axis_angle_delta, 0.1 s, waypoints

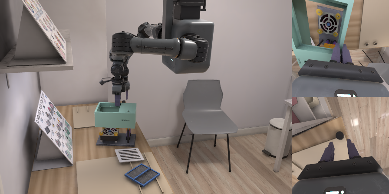R 252 -518 877, 0 0 -100, -99 16 0, 42. L 364 -56 1027, 0 -1 -100, -27 -96 1, 9. Base. Camera 582 1425 1653, -24 -90 -36, -97 24 2

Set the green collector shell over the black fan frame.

right position: 0.0 0.0 0.1
left position: 0.0 0.1 -3.1; rotation: 0.91 0.05 0.42 0.6; gripper: 0.0
base: 0.0 0.0 0.0
